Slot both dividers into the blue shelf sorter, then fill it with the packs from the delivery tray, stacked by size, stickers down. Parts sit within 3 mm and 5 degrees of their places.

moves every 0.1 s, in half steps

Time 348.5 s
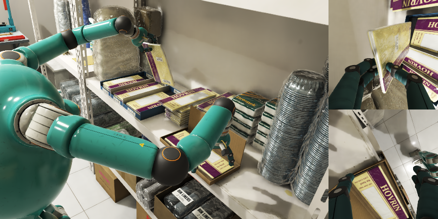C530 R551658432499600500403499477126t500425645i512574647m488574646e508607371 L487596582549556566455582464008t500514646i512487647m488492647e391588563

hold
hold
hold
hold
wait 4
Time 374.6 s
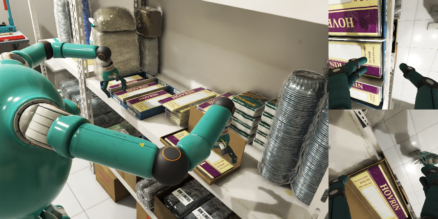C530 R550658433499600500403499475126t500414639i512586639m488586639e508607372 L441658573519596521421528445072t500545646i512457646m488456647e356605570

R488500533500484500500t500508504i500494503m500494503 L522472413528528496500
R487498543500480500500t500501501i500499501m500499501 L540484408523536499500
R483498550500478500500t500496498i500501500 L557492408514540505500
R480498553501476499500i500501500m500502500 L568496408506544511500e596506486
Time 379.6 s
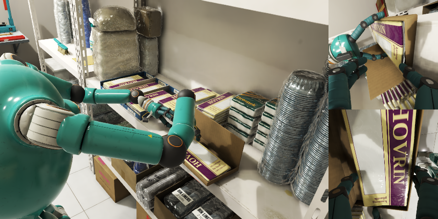C530 R532671477514599510419517443122t500434646i512573647m488573647e510619400 L519661502579527445504587549071t500544645i512456646m488456647e399648538

R494484497515498478500 Lt500505500
Ri500493502
R499498501501498499500
hold
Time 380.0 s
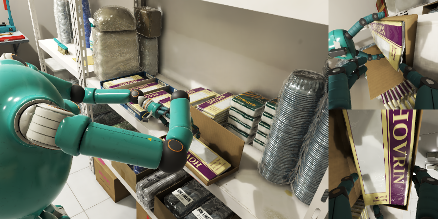C530 R531669477520597515421525444121t500434646i512572647m488572647e510619395 L519661502579527445504587549071t500545645i512456646m488456647e399648538

hold
R500500500500500500500 L500500500t500505500
hold
hold
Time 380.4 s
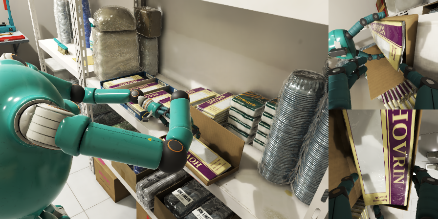C530 R531669477520597515420525445121t500434646i512572647m488572647e510619395 L519661502579527445504587549072t500546645i512456646m488456647e399648539

hold
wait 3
R499498501501498496500
R494488497509498484500 L501504501t500503500
R490480493519498471500
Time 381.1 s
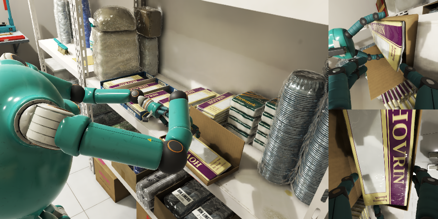C530 R531669477525595517422530445121t500434646i512572647m488572647e510619393 L519661502579527445504587549072t500545645i512456646m488456647e399648539

R487476490525498465500 L500504500
R486476489526498464500 L500504500
R486480489525498465500t500504501i500496502m500498501
R486484489522500468500
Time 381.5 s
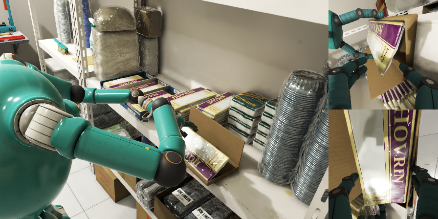C530 R528663475547581534434558453121t500435647i512573647m488573647e508619381 L519661502579527445504587549072t500545645i512456646m488456647e399648538

R488488492516500474500
R494492494511500483500
R499496499505500491500i500496501
hold
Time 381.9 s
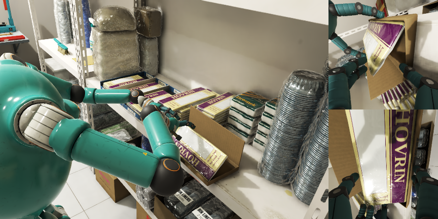C530 R527661474557571541442570459121t500436647i512573647m488573647e507621377 L519661502579527445504587549072t500545645i512456646m488456647e399648538

Ri500495501
Rt500503500
hold
hold
hold
Lt500505500
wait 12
L497502500t500497500i500505500m500505500
L494498500t500496500
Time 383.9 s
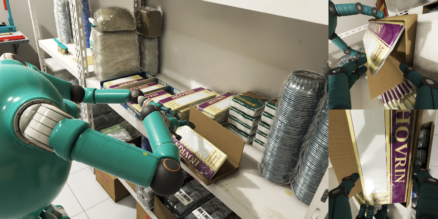C530 R527661474557571541442570459120t500436646i512573647m488573647e507621377 L519661502579527445504587549071t500545645i512457646m488457647e399648539

L493494499t500495500i500505500m500505500
L494488497t500495500i500504500m500505500
L503492489t500499500i500501500m500501500
L511496480t500496500i500503500m500503500
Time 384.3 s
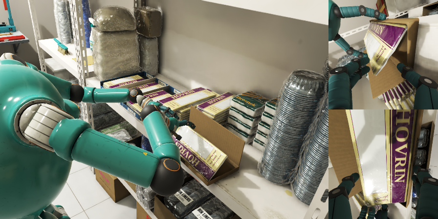C530 R527661474558571541442570459120t500436646i512573647m488573647e507621377 L518659501579527445504587549060t500540645i512462646m488462647e398648539

R500502500 L516498471t500498500i500502500
L519500471499500501500t500497500m500503500
L516502477497500511500t500499500i500500501m500501500
L514502485498500520500
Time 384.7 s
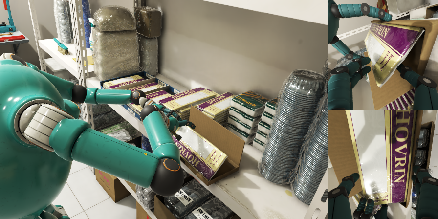C530 R527661474558571541442570459120t500436646i512573647m488573647e507621377 L522659495578529444501588548056t500537645i512464647m488464647e402646537

L511502488498500528500
L508504491497498535500i500501500
R501502501499498501500 L508502494497498538500
R503504503497498506500 L508502497497498535500
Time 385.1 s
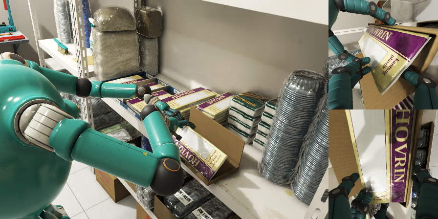C530 R527661474557572540442570458120t500436646i512573647m488573647e507621377 L524660493569546444480586546056t500537645i512464647m488464647e410637538

R507508504491500516500 L506502497498500523500
R512514508484500523500 L503504497499500513500
R514518511478500529500
R514520511475500532500 L500500500500500503500t500496500i500505500m500504500
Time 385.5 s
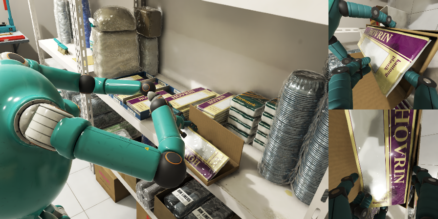C530 R529664475544584531432554451122t500434646i512573647m488573647e509619383 L524661493564553444470584545056t500538645i512464647m488464647e413633537

R512516511478498529500t500499500i500499500m500500499 Lt500495500m500505500
R510512510485498522500t500490498i500505498m500505497 L500498500i500506500m500505500
R507508507492500512500t500485496i500508496m500508496 L500502500t500500499i500505500m500505500
Rt500486495i500508496m500508496 L499504501t500497499i500503499m500502499
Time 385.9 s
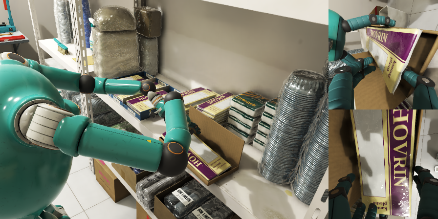C530 R531667477529593521424536445126t500425644i512577645m488577644e510617391 L524661493563553444469584545048t500535645i512470647m488469647e413633537

R503498503m500505497 L499506504t500493499i500505499m500504499
Ri500502499 L499504504t500496500i500501499m500502500
R501496501t500499500 L497504503t500496500
R503492500 L497504503i500502500m500501500
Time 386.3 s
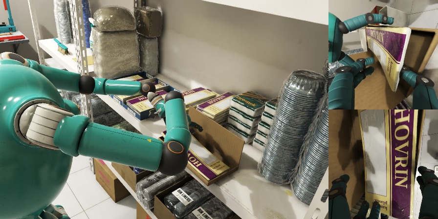C530 R531667477529593520424536445126t500416640i512582642m488582642e510617391 L524662494563553444469584545042t500531645i512473646m488472646e413634537

R499474499 Lt500498500i500499500m500500501
R494456494 Lt500498500i500502500m500502500
R495444485500502503500 Li500499500m500499500
R501444473497504506500 Lm500499500
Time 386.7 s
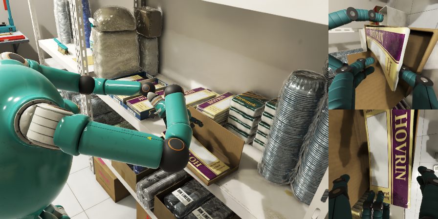C530 R531658476529593520424536446126t500416641i512582642m488582642e511613390 L524662494563553444469584545040t500530645i512473646m488473647e413634537

R516462451496510510500 Lm500499500
R531484430492516514500
R542498415491520519500 Lt500498500
R546504411492522520500
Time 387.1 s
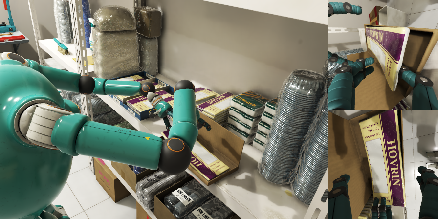C530 R536653462521597513415525453126t500417641i512582642m488582642e510608382 L524663494563553444469584545041t500530645i512472646m488472647e413634537

R547504410492522520500
R546506408489522520500
R544504410489522520500 Lt500498500
R543506414491522519500
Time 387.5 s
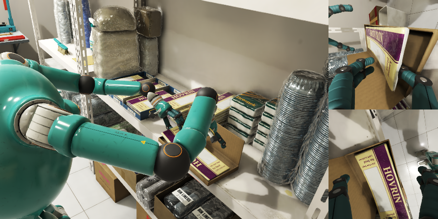C530 R545654442508600504406509467126t500417641i512582642m488582642e509605373 L524663494563553444469584545040t500529645i512472646m488472647e413634537

R535504431492518514500
R524504454495512509500
R511502477 Lt500499500
R504500493499502501500
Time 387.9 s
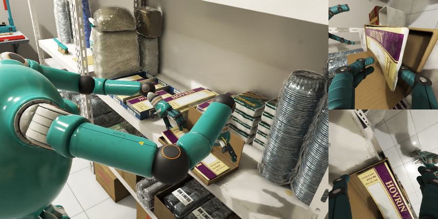C530 R551655431500600500403500476126t500417641i512582642m488582642e508604370 L524663494563553444469584545040t500529646i512472646m488472647e413634537

hold
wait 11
Lt500499499
hold
hold
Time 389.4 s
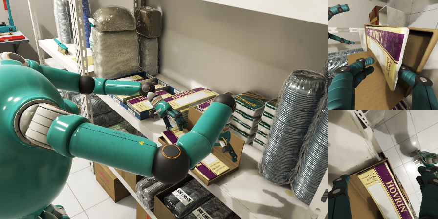C530 R551655431500600500403500476126t500417641i512582642m488582642e508604371 L524663494563553444469584545040t500529645i512472646m488472647e413634537

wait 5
Lt500498500
L499500499t500495500i500504500m500505500
L496500499500498500500
L490500499500496500500m500505500
L484498496500494500500t500495500i500504500m500505500
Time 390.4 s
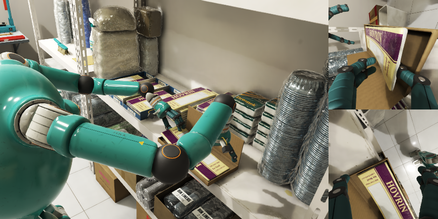C530 R551655431500600500403500476126t500417641i512582642m488582642e508604371 L522663494565553445468584544032t500526645i512476646m488477647e412635538

L483498495500494500500t500495500i500504500m500505500
L484502496500496500500t500495500i500504500m500505500e485500516
L489504497500496500500t500494500i500504501m500505500
L494504500t500494499i500504500m500505500
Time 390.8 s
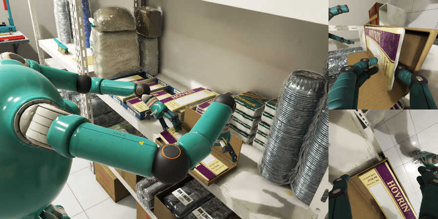C530 R551655431500600500403500476126t500417641i512582642m488582642e508604371 L520663493567553448467584543023t500522646i512481647m488483647e408635541

L497506503t500493499i500504500m500505500
L497506503t500493499i500505500m500505500
L499504501i500505500m500505500
L499504501t500494500i500505500m500505500
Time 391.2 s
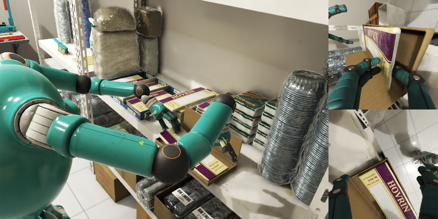C530 R551655431500600500403500476126t500417641i512582642m488582642e508604371 L519664493567553448467584543013t500517646i512486647m488488647e408636541

L500504500t500494500i500505500m500505500
Lt500493499i500505500m500506499
L500500500t500498499i500505500m500508499
Li500506499
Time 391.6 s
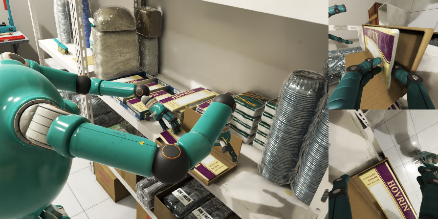C530 R551655431500600500403500476126t500417641i512582642m488582642e508604371 L519665493567553448467584543011t500517647i512489647m488489648e408636541

Li500507499m500509498
Li500507499m500509498
Li500507499m500509498
Li500507499m500504498
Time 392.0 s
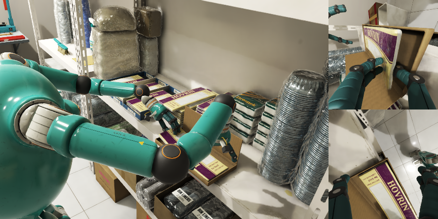C530 R551655431500600500403500476126t500417641i512582642m488582642e508604371 L519665493567553448467584543010t500520648i512493648m488493649e408636541

Lt500494498i500503499m500505498
Lt500489496i500506497m500508496
Lt500486495i500508496m500511496
Lt500484494i500510495m500512495
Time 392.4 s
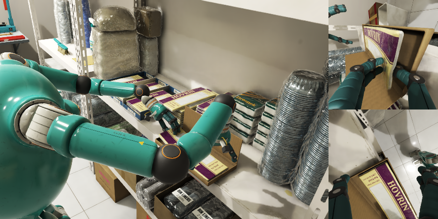C530 R551655431500600500403500476126t500417641i512582642m488582642e508604371 L519665493567553448467584543009t500519647i512494648m488493648e408636541

L500492500t500486495i500509496
L500484500m500511495
L501472499t500488496i500507497m500510496
L501462496501500501500
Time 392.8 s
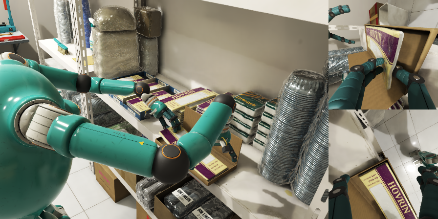C530 R551655431500600500403500476126t500417641i512582642m488582642e508604371 L520661493567553448467584543008t500518647i512495647m488492648e408635541

L501446496503500503500
L503434497503500503500
L503418497503500503500t500489496
L503404497504500504500i500506497
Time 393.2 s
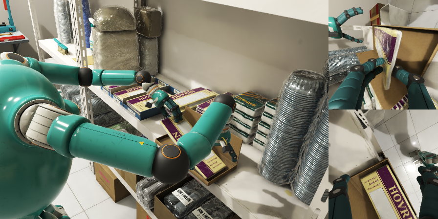C530 R551655431500600500403500476126t500417641i512582642m488582642e508604371 L520646492566556449465582545007t500518646i512495647m488492649e411627543

L504392496506502506500e524424509
L501384496506500506500e526416505
L496382499507498504500e518416504
L487382499507496504500e513418504
